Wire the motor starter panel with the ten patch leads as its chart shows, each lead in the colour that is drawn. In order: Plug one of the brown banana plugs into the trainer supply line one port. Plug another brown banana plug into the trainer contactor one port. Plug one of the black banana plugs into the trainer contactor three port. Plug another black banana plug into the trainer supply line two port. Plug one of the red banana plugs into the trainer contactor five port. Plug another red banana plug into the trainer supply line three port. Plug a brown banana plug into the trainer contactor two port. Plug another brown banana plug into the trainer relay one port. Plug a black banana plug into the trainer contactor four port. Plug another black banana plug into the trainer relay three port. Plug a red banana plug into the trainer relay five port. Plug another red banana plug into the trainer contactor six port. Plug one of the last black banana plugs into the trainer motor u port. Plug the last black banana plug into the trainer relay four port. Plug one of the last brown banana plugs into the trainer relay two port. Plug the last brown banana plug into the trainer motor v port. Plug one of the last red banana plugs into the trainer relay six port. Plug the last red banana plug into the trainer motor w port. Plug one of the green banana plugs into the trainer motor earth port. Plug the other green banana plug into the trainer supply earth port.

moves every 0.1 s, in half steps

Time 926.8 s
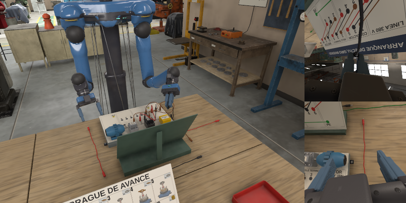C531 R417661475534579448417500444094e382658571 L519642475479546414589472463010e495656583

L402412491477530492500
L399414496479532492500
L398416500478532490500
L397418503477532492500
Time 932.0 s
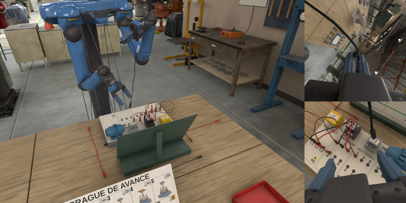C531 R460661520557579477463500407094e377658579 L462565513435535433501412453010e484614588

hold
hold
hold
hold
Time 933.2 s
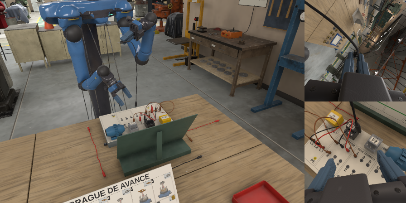C531 R460661520557579477463500407094e377658579 L462565513435535433501412453010e484614588

hold
hold
hold
hold
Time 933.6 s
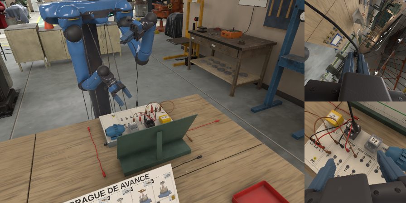C531 R460661519557579477463500407094e377658579 L463565513435535433501412453010e484614588

hold
hold
hold
hold
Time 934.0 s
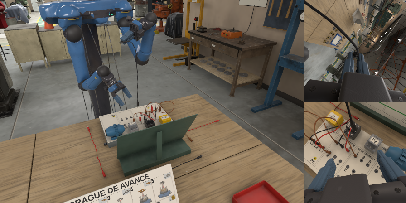C531 R460661519557579477463500407094e377658579 L463565513435535433501412453010e484614588

hold
hold
hold
hold
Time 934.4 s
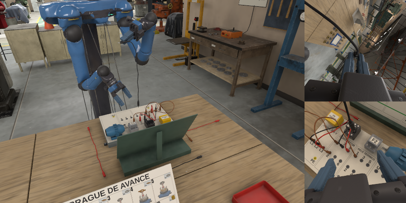C531 R460661519557579477463500407094e377658579 L463565513435535433501412453010e484614588

hold
hold
hold
hold
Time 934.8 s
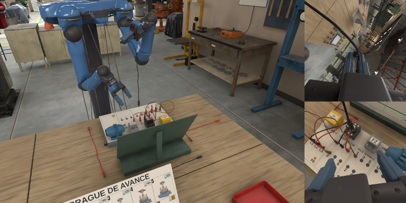C531 R460661519557579477463500407094e377658579 L463565513435535433501412453010e484614588

hold
hold
hold
hold
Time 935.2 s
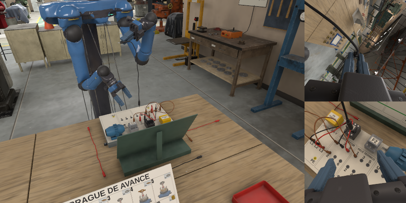C531 R460661519557579477463500407094e377658579 L463565513435535433501412453010e484614588

hold
hold
hold
hold
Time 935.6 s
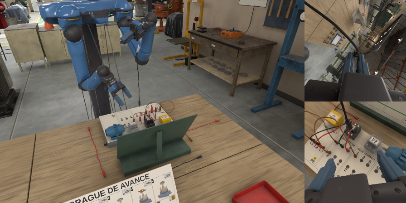C531 R460661519557579477463500407094e377658579 L463565513435535433501412453010e484614588

hold
R494492502
R487482506
R480470510
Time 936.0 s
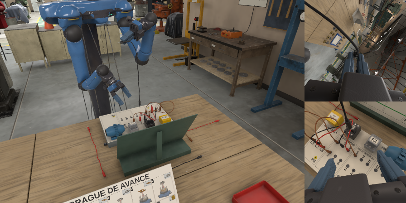C531 R459659520557579477463500407094e377658579 L463565513435535433501412453010e484614588

R474460512
R470456511
R472458510
R479468508
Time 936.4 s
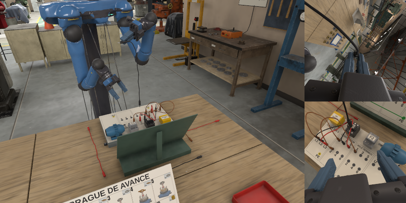C531 R453650523558578477463500407094e377658578 L462565513435535433501412453010e484614588

R487480506
R493490504
hold
hold
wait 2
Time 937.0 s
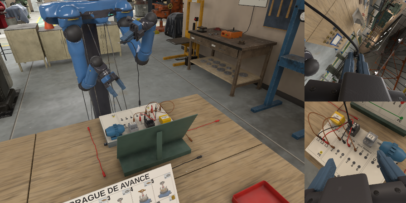C531 R451647523557579477463500407094e378658577 L463565513435535433501412453010e484614588

R511508495500500500460
R526516490498500501460
R544524485498500499460
R558532479496500499500
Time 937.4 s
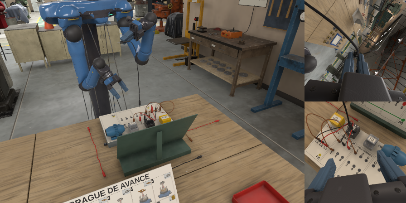C531 R456651521557578476463499407094e379657576 L462565513435535433501412453010e484614588

R564536477496500499500
R562536478496500499469
R560532478495500497500
R558528479495500497500
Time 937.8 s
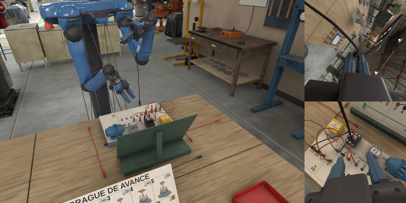C531 R471659516558577474463496407050e384657573 L463565513435535433501412453010e484614588

R553516481
R544504481
R533500486
R522500491
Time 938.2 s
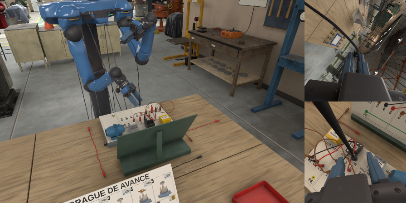C531 R481661512558577473463495407050e390656569 L463565513435535433501412453010e484614588

R512498497
hold
hold
hold
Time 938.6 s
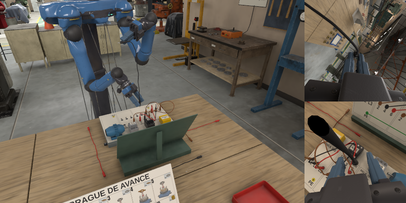C531 R482661512558577473463495407050e392655568 L463565513435535433501412453010e484614588

hold
R498498501497498497460
R496496501494498493460
R494498502496500495460
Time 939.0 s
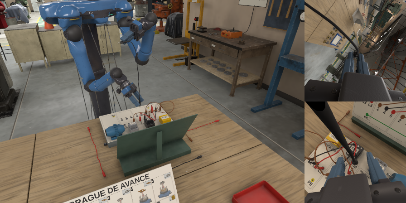C531 R482661512560575472463494407050e390656569 L463565513435535433501412453010e484614588

hold
hold
R500498500500500500463
hold
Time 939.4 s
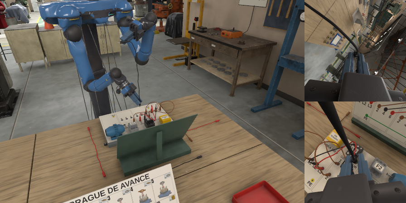C531 R481660512561574471463494407012e389656570 L462565513435535433501412453010e484614588

L502506499499500498500
L510534493496500485500
L523568485494500471500
L530596483495502460500
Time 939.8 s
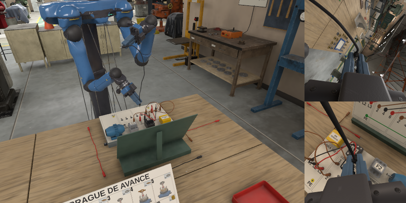C531 R481660512561574471463494407010e389656570 L465573511439541432491411455010e483617590

L535612484494504452500
L538618489498508449500
L539622497501512448500
L537622504504516449500
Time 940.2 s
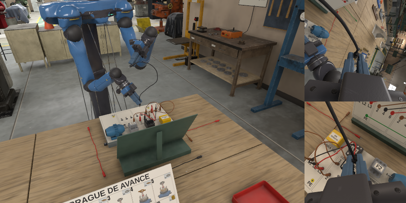C531 R481660512561574471463494407010e389656570 L474600508454560434455420459010e479625595

L536622510508520450500
L538620516513524451500
R496502501502500501500 L538620522515528452500
R481506506510500507500 L535620527518532455500
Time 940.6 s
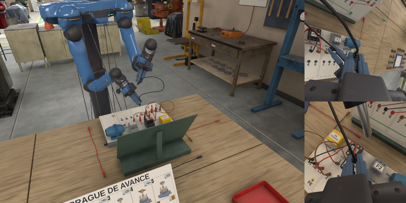C531 R481661512561574472463495407010e389656570 L482627512469579447423447466010e475631599

R461510509521500515500 L530620533521534458500
R445514512531500520500 L526618540525534466500
R439522511538500522500 L518612547527532471500
R446538507541500526500 L504608557521528477500
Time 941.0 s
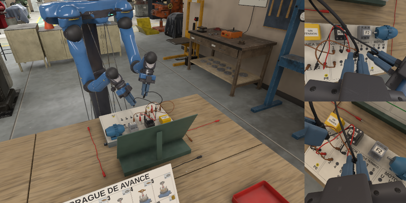C531 R470664514550586489463510408010e390655566 L488654521481594470405475482010e472636604

R457556504540498524500 L492602567514520483500
R477572498527500515500 L481596570503512489500
R491584496 L473592566491506492500
R496578501488502495500 L474586553476502488500
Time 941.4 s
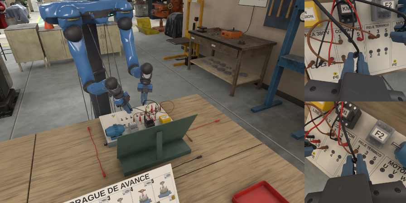C531 R465680514539592508461524411010e390655564 L484676535488596474401485492010e464648620

R498560507471502486500 L481578537463500486500
R495538510466500485500 L488556524460500484500
R494522508467500487500 L492534517462498484500
R495510504472500489500 L497518511466498485500
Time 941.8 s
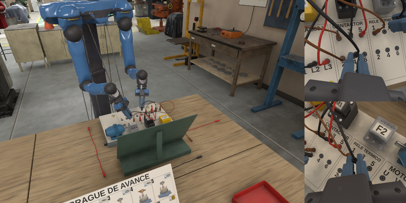C531 R463690515548587488462507408010e379657576 L481689542499586448400495494011e455656645

R495502504479498492500 L498510509476500488500
R496500501488498495500 L499504504486500494500
R500500500
hold
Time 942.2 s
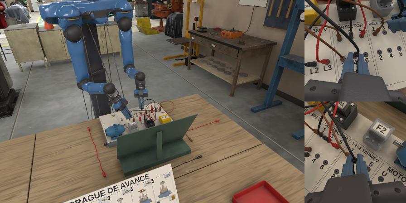C531 R463690516551583479463499407010e375658581 L481691543504578438400500495011e452657653

hold
hold
hold
R494510500496500487500 L498510499
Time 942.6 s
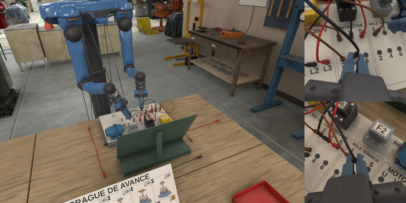C531 R463690516553582479463500407010e375658580 L481691543504579438400500494011e452657653

R490520501491500476500 L495520497498500501500
R490520501493500481500 L496520499
R496516501 L498518501
R500516500 L500516500
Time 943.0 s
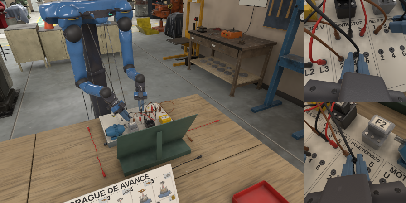C531 R461695516561575476463500407010e369657586 L480695542503578437400500494011e451657654

R500516500 L502516499
R500512500 L502512499
R500510500 L500508500
hold
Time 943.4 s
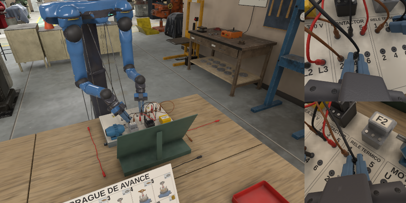C531 R461697516561575476463500407010e369657586 L481697542503578437400500494011e451657654

hold
R500514500 L500514500
R500522500 L500522500
R500524500 L500526500
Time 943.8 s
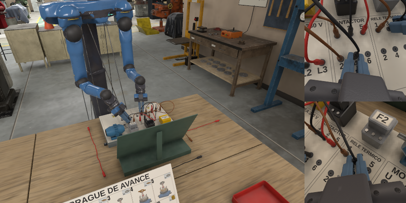C531 R461698516562575475463499407010e369657586 L481699542504577436400500494011e451657654

R500526500 L501528502
R500526500
hold
R500512500 L500512500
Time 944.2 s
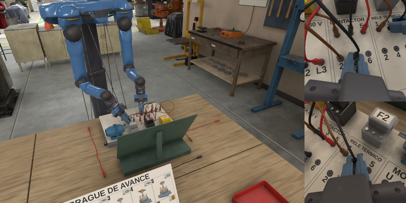C531 R461699516562574475463499407010e369657586 L481700542504576436400500494011e451657655

R500508500 L500508500
R500506500 L500506500504500501500
hold
hold
R500500500500500500500 L500500500500500500500
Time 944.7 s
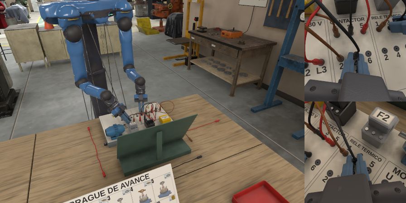C531 R461699516561575476463500407010e369657586 L481700542504577436400500494011e451658654

hold
hold
hold
R500500500500500500511 L500500500500500500510
hold
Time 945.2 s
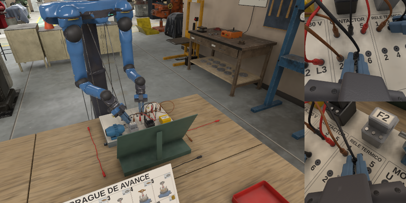C531 R461699516562575476463500407010e369657586 L481700542504577436400500494011e451658655

hold
hold
hold
hold
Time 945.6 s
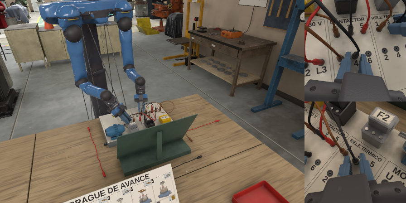C531 R461699516561575476463500407021e369657586 L481700542503577436400500494021e451658655

R494490502 L499492504502500499500
R478464504502504501500 L499470517
R454444501504514501500 L494444529502504501500
R429440485508532500500 L485420534502514501500
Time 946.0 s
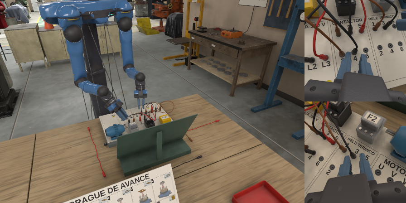C531 R454691515559576473456502410021e367657589 L480691547502578438400500497021e450658657

R414450469512550499500 L478406525501522502500
R410466462513558496500 L478398502500530500500
R415478458515562494500 L487402470499538498500
R421484456514564492500 L501420437499542498500
